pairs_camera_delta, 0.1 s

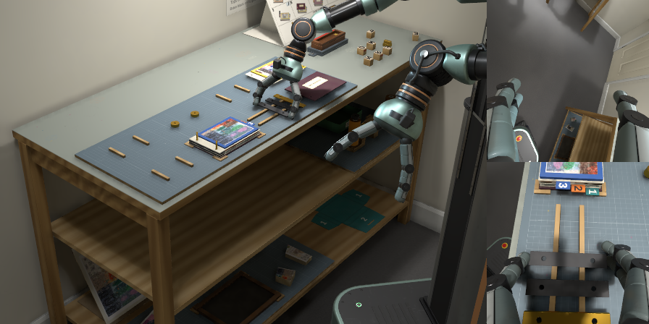R 89 -160 2101, -36 93 9, -80 -36 47, 104, tips 0 -63 146, 12 55 147, -12 62 146. L 228 22 1336, -50 86 7, -86 -51 4, 126, tips 0 75 145, 12 -74 147, -12 -74 147. Base. Camera 1008, 1 -85 -53

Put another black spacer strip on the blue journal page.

R: position x=+0 y=+1 z=+0 rotation rx=+0.1 ry=+0.0 rz=+0.1 grip=-8 thumb thumb_x=+0 thumb_y=+6 thumb_z=+2 index index_x=+0 index_y=-2 index_z=+1 middle middle_x=+0 middle_y=-9 middle_z=+2 | L: position x=+0 y=+0 z=+0 | base forward=+0 left=+0 turn_left=+0.0
